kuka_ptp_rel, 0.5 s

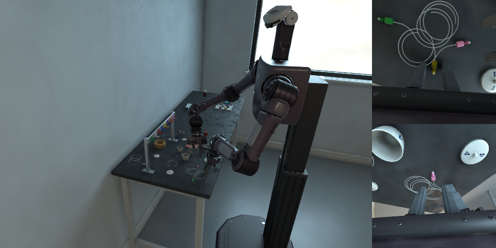R joints 35 32 -58 81 -70 -17 6, 411 -68 66, -13 42 -90, -93 -36 -4, 28. L joints 21 20 -74 91 -25 -73 -74, 353 -8 15, 31 3 -95, 12 -99 1, 27. Torso joints 881. Base. Camera 291 1145 885, 14 -88 -44, -99 -16 1

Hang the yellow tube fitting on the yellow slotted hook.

L: GRIP(0.0)
